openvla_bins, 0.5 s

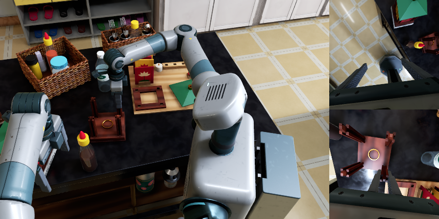R -211 -29 1455, -4 66 75, -9 -75 66, 23. L -317 168 920, -4 67 75, 16 -73 66, 128. Base. Camera 1188, 4 -66 -75

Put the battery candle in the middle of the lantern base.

128 126 126 128 128 129 80 128 128 128 128 128 128 255 128 128 128
